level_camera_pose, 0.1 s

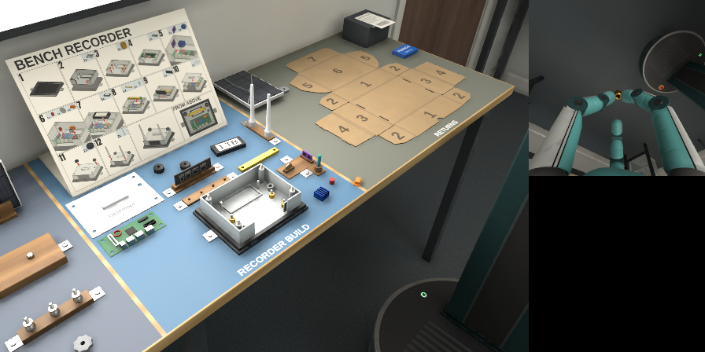R 450 579 202, 0 100 -1, 58 1 81, 35, tips 0 -12 153, 14 8 152, -43 25 152. Base. Camera 1486, 0 65 76, 100 -1 0
R613645301500600499558501581035t500500500i500500500m500500500 B500500500

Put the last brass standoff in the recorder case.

R603642308501600497565502576033t500502499i497498499m500501500
